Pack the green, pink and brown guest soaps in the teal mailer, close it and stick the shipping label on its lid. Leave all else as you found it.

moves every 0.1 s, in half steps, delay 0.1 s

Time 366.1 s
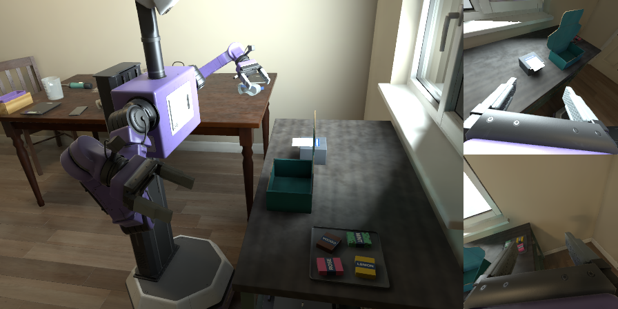C528 R469597387590531469464511407094e424652449 L528616635545555430415502447094e431628680

R401430384533572443500e587458490
R387442387538574437500e590448490
R377458392543572431500e593438491
R369476401547572425500e591428492
R369496408552568422500e590416493
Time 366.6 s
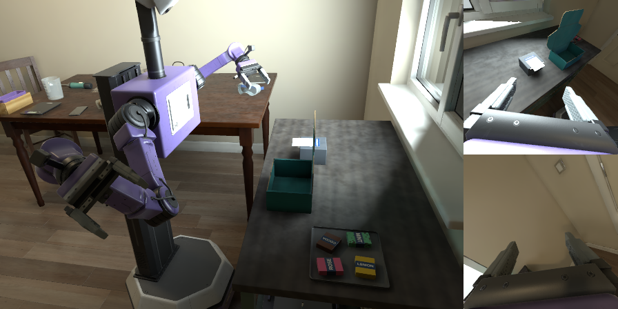C528 R447584363572509431439555443094e442642447 L528616635545555430415502447094e431627680

R372518418555566419500e586402496
R383538430558562417500e579394499
R400556442560556416500e571384502
R421570454562552416500e562376506
R444578465561546417500e553366511
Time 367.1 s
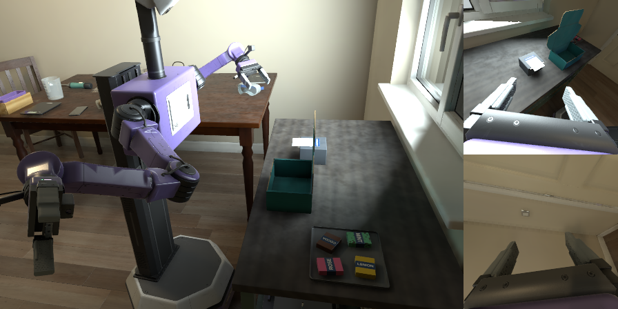C528 R423590347540510409473596498094e459622446 L528616635545555430415502447094e431628680

R469580475562542422500e540364513
R494578485560536426500e526358518
R515570494559530429500e515358524
R534558502556526434500e500356527
R548540507550520440500e487362530
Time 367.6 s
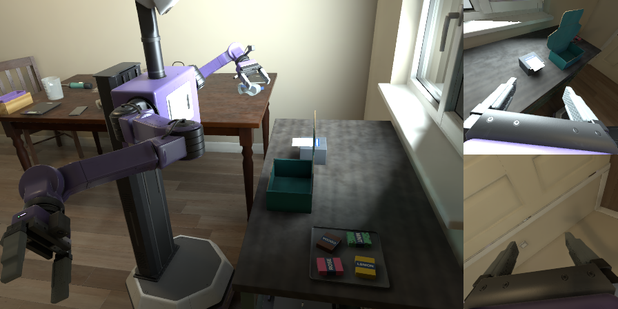C528 R419607343526533409532586540094e467594448 L528616635545555430415502447094e431627680

R558522511545516447500e478368534
R562504514541512452500e466376535
R564486515536510458500e457384537
R559472516533508463500e450392540
R555460517526506468500e444400539
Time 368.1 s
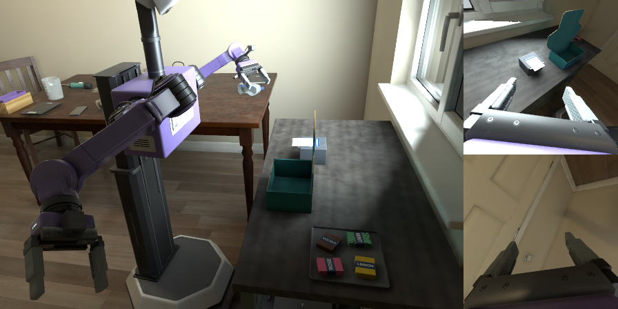C528 R431610345532549419564551557094e462566455 L528616635545555430415502447094e431627680

R548450514521504472500e441410539
R542444513515504474500e439422538
R534440512511504477500e440432537
R527438513508504481500e442442536
R520438510505502484500e447450532
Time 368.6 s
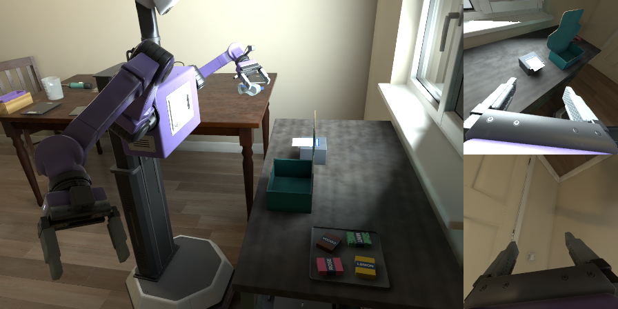C528 R440599348540552425574530560094e450547464 L528616635545555430415502447094e431628680

R514442509505502486500e449460528
R510448507502502489500e456468525
R506456505500502490500e461474521
R504464505500502493500e470480517
R502474503501502494500e478486511
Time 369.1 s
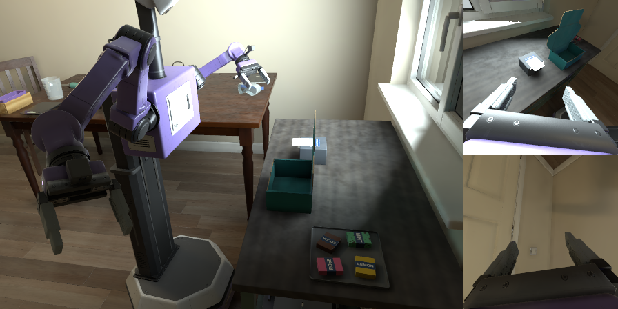C528 R443587350543550425578521559094e439539470 L528616635545555430415502447094e431627680

R501484502
R500492500
hold
hold
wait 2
R507502500499498498500
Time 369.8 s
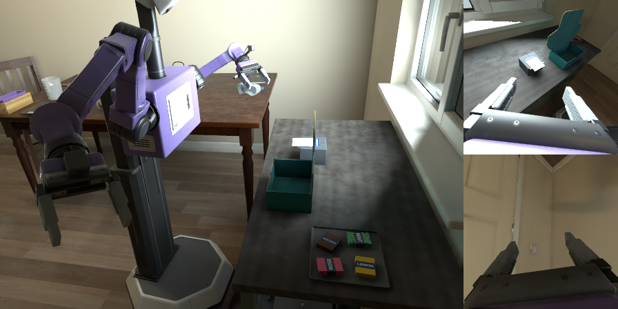C528 R443584350544550425579519559094e437537471 L528616635545555430415502447094e431627680

R522506499499496496500
R546512498500492493500
R573518498501488492500
R602526499500484487500
R628534502501482484500e528520484
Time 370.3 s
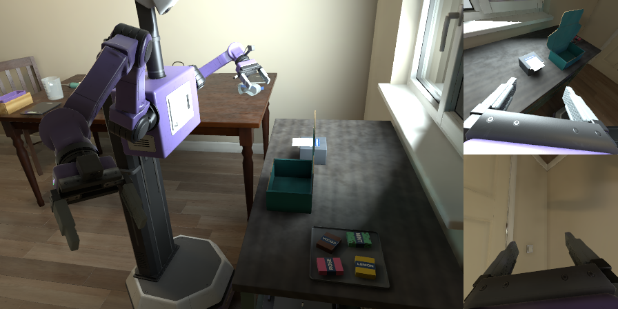C528 R452586350549548427576516563094e437537470 L528616635545555430415502447094e431627680

R652542510502478479500e533524481
R672548517504476475500
R689556529507474470500
R700562541511476464500
R706568556515476459500
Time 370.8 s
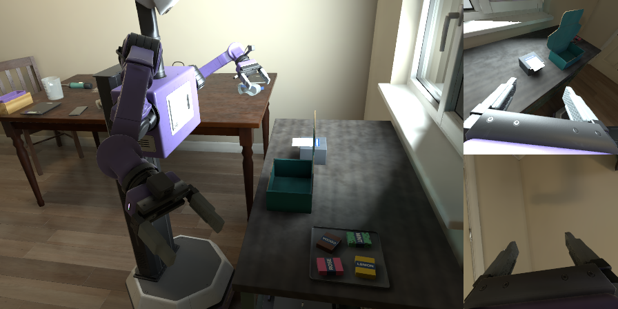C528 R486596353568540438567502574094e444542466 L528616635545555430415502447094e431627680

R708570569518478454500
R707574581523482451500e542552469
R700574591528488447500e542556469
R687572598534494445500e540560470
R672570601540500443500e539562471
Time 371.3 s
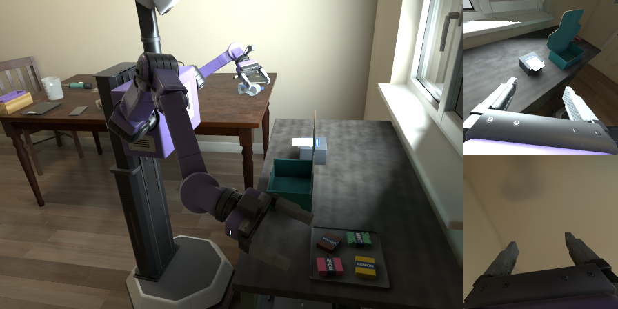C528 R530612369586521453552469580094e453553460 L528616635545555430415502447094e431628680

R655570602547506443500e537566473
R636570599554514445500e534568472
R615572591560522450500e531570475
R595572584567528453500e525570477
R576576576572534459500e523572478
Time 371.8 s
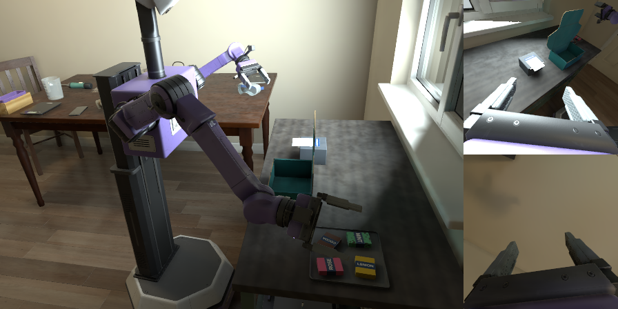C528 R560627390586504449537426556094e461566454 L528616635545555430415502447094e431627680

R558580569577538463500e516570478
R542584563580540470500e512568479
R529588559584542475500e507564482
R519588558586542481500e501564482
R513586560589540486500e502562483
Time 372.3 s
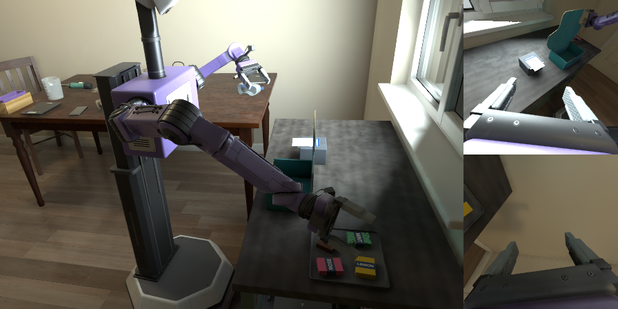C528 R571644404571520432523403495094e465581450 L528616635545555430415502447094e431627680

R505582561589538489500e494558482
R502576563588534492500e494552485
R500566564587530493500e491550484
R500554564584528495500e490546487
R502542563581524495500e488544487
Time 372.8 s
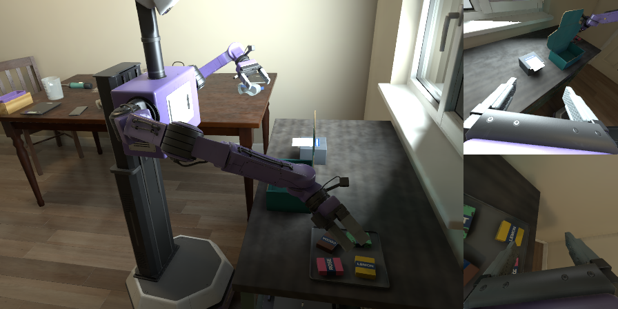C528 R572661417556558441506426433094e465594446 L528616635545555430415502447094e431628680

R501530559575520494500e488538487
R502518553570518493500e487532490
R502508546561514492500e486530488
R504500539556512491500e487526490
R504496532548510491500e488522491
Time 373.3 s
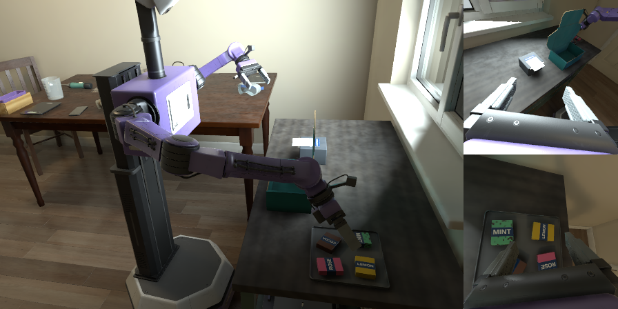C528 R572666429552580470492470405094e462602444 L528616635545555430415502447094e431627680

R505492524542508493500e491520494
R503490518534506495500e492518496
R504492515525504494500
R503492510516502495500
hold
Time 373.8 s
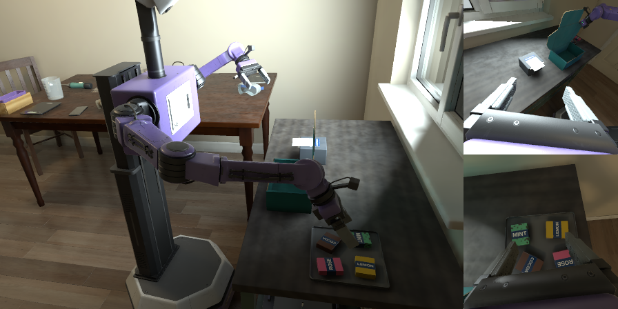C528 R573664433555583490486497401094e460606443 L528616635545555430415502447094e430627680

hold
hold
hold
R511510522500500500474
R523522545
R540538570
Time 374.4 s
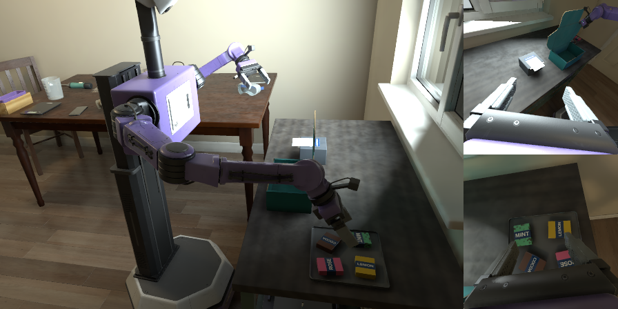C528 R574665435555583492486500401076e460606443 L528616635545555430415502447094e430627680

R550548577
R553558561
R551564532
R542558509
R532548499
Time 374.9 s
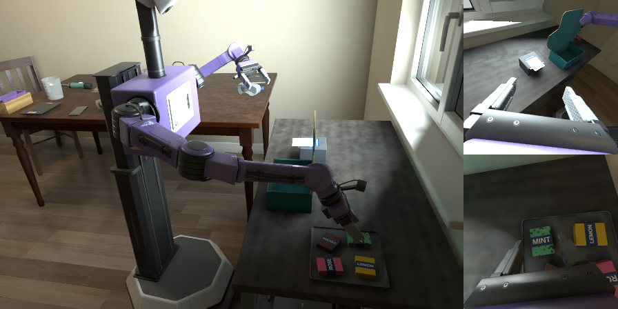C528 R584676447555583492486500401068e471612453 L528616635545555430415502447094e430627680

R518528497
hold
hold
R500500500500500500479
R500500500
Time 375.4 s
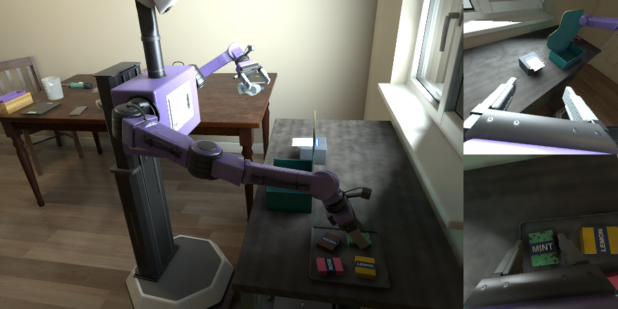C528 R587681447555583492486500401067e476616462 L528616635545555430415502447094e430627680

hold
hold
R500496500
R500472500500500500497
R496446498
R473422500500500500497
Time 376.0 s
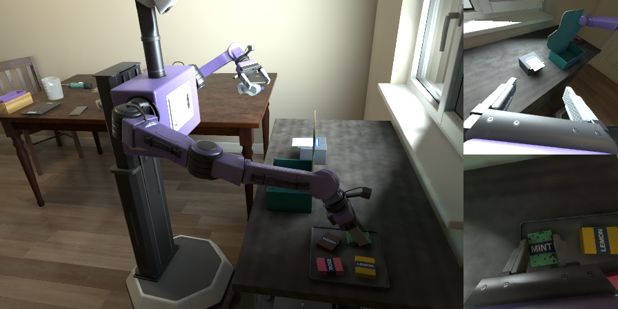C528 R587680447555583492486500401049e476615462 L528616635545555430415502447094e430627680

R441416501
R408428504
R385444506
R374460511
R374466521503502500500
